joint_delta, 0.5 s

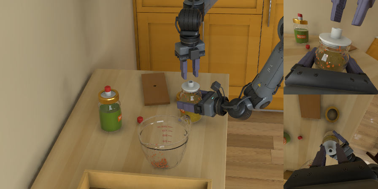R joints -12 7 -31 105 -17 -91 -33, 289 -62 178, 0 0 -100, -99 14 0, 34. L joints 8 3 -84 28 34 49 -141, 302 -61 77, 49 -86 -10, -87 -50 0, 85. Torso joints 756. Base. Camera 1065 1208 1003, -36 -78 -52, -89 44 -5

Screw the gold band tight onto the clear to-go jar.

R447578568464388631337560 L501501499502500497501490 B500500500
